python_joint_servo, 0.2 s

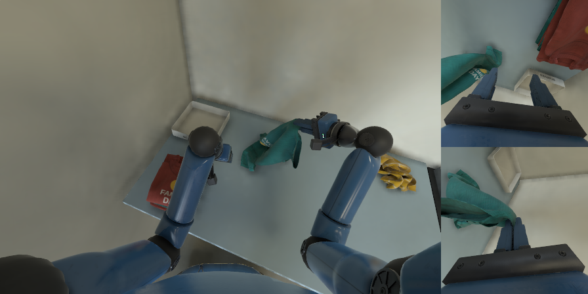R joints 26 13 125 49 -94 48, 562 -264 323, 72 48 -50, 36 36 86, 7. L joints -29 14 123 -3 -112 15, 489 3 234, 39 -16 -91, 23 97 -7, 66. Torso joints 689. Base. Head 0 54. Camera 103 0 825, 59 0 -81, 0 -100 0
right.servo_j([0.452, 0.221, 2.176, 0.850, -1.647, 0.840])
right.gripper.move(0.007)
left.servo_j([-0.503, 0.244, 2.147, -0.054, -1.957, 0.257])
left.gripper.move(0.066)
torso.move(0.689)
base.move(0.000, 0.000, 0.000)
head.move(0.000, 0.943)

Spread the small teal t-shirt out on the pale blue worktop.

right.servo_j([0.468, 0.215, 2.229, 0.855, -1.673, 0.902])
right.gripper.move(0.005)
head.move(0.002, 0.943)
